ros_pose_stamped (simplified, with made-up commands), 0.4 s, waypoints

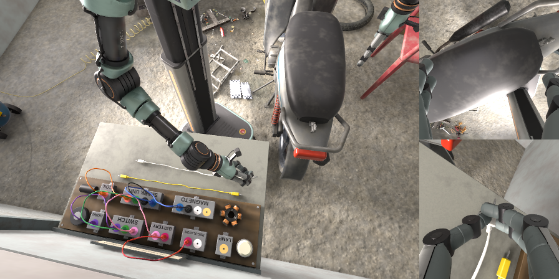R 422 -255 52, 61 39 -69, 77 -47 43, 0, tips 0 -6 143, 12 -1 142, -12 13 147. L 502 326 221, 0 0 -100, 0 -100 0, 126, tips 0 75 145, 12 -74 147, -12 -74 147. Base. Camera 501 -447 844, -32 24 -91, 76 64 -10
right_pose: {position: {x: 0.4224, y: -0.2549, z: 0.0516}, orientation: {x: 0.760, y: 0.515, z: 0.397, w: 0.011}}
right_gripper: {position: 0.0000}
right_thumb: {thumb_x: 0.0000, thumb_y: -0.0058, thumb_z: 0.1431}
right_index: {index_x: 0.0115, index_y: -0.0010, index_z: 0.1424}
right_middle: {middle_x: -0.0115, middle_y: 0.0132, middle_z: 0.1471}
left_pose: {position: {x: 0.5016, y: 0.3265, z: 0.2207}, orientation: {x: 1.000, y: 0.000, z: -0.001, w: 0.001}}
left_gripper: {position: 0.1261}
left_thumb: {thumb_x: 0.0000, thumb_y: 0.0751, thumb_z: 0.1454}
left_index: {index_x: 0.0115, index_y: -0.0741, index_z: 0.1465}
left_middle: {middle_x: -0.0115, middle_y: -0.0741, middle_z: 0.1465}
base: {forward: 0.0000, left: 0.0000, turn_left: 0.000}

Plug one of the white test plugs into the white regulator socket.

right_pose: {position: {x: 0.4372, y: -0.3341, z: 0.1116}, orientation: {x: 0.698, y: 0.673, z: 0.226, w: 0.097}}
right_thumb: {thumb_x: 0.0000, thumb_y: 0.0041, thumb_z: 0.1384}
right_index: {index_x: 0.0115, index_y: -0.0034, index_z: 0.1411}
right_middle: {middle_x: -0.0115, middle_y: -0.0050, middle_z: 0.1394}
left_pose: {position: {x: 0.5014, y: 0.3261, z: 0.2209}, orientation: {x: 1.000, y: 0.000, z: -0.001, w: 0.000}}
base: {forward: -0.0001, left: 0.0002, turn_left: 0.000}
